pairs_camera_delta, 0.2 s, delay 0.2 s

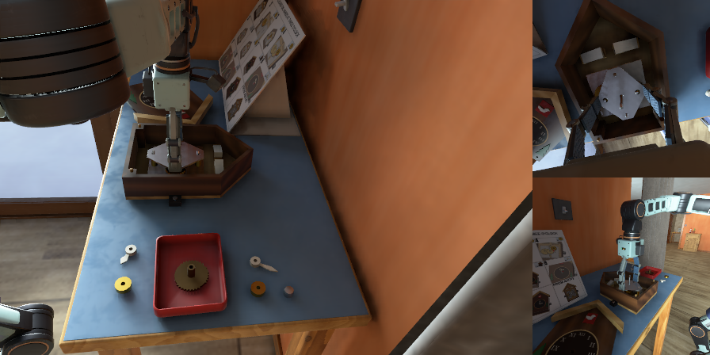R -189 -61 760, -13 74 66, 15 67 -73, 92. Camera 540, 13 -74 -66

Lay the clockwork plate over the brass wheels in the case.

position x=+0 y=+1 z=+1 rotation rx=+0.1 ry=+0.0 rz=+0.0 grip=+15
